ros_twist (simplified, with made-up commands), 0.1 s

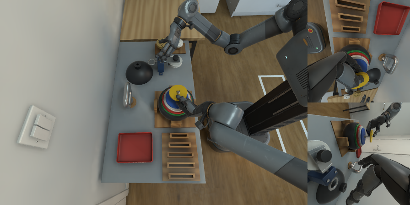R 656 -233 168, 74 -2 -67, 3 100 0, 96, tips 17 -13 122, 29 106 123, 6 107 125, -18 107 121. L 604 60 181, 62 -78 -12, 7 -9 99, 4, tips 16 -35 123, 24 -55 124, 6 -55 124, -13 -55 121. Camera 707 339 774, 1 -42 -91, -100 6 -4

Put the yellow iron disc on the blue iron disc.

right_twist: {linear: {x: 0.000, y: 0.000, z: 0.000}, angular: {x: 0.00, y: 0.00, z: 0.00}}
right_gripper: {position: 0.096}
right_thumb: {thumb_x: 0.000, thumb_y: 0.000, thumb_z: 0.000}
right_index: {index_x: 0.000, index_y: 0.000, index_z: 0.000}
right_middle: {middle_x: 0.000, middle_y: 0.000, middle_z: 0.000}
right_ring: {ring_x: 0.000, ring_y: 0.000, ring_z: 0.000}
left_twist: {linear: {x: -0.003, y: -0.001, z: -0.021}, angular: {x: 0.57, y: 0.52, z: 0.01}}
left_gripper: {position: 0.000}
left_thumb: {thumb_x: 0.000, thumb_y: 0.000, thumb_z: 0.000}
left_index: {index_x: 0.000, index_y: 0.000, index_z: 0.000}
left_middle: {middle_x: 0.000, middle_y: 0.000, middle_z: 0.000}
left_ring: {ring_x: 0.000, ring_y: 0.000, ring_z: 0.000}
